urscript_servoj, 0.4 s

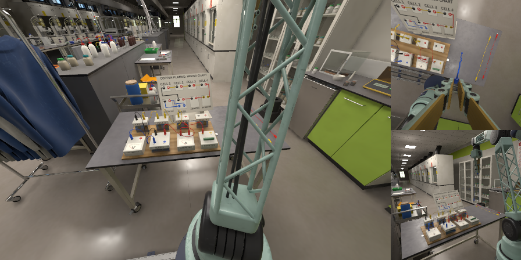R joints 65 16 67 -3 101 -26, 288 -608 610, -8 4 -100, -64 -77 2, 12. Torso joints 25. Base. Camera 31 142 645, 46 -62 -63, -80 -60 0
servoj([1.1413, 0.2822, 1.1656, -0.0555, 1.7680, -0.4597])
rq_move(237)
set_torso([0.025])
set_base([0.000, 0.000, 0.0000])

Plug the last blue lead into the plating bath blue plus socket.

servoj([0.9783, 0.2577, 1.2140, -0.0791, 1.8399, -0.4444])
rq_move(255)
set_base([0.000, 0.000, -0.0002])
